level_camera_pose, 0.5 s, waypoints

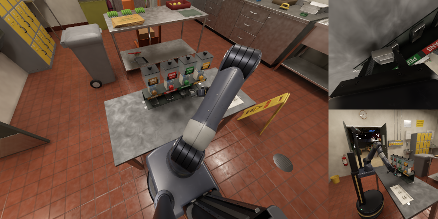R 254 670 590, -41 77 49, -91 -32 -26, 58. Base. Head -24 56. Camera 751, 0 83 56, 100 0 0
R564667397459577549409468474058 B500500500 E500500

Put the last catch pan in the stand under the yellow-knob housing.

R580674415467571563409493459054
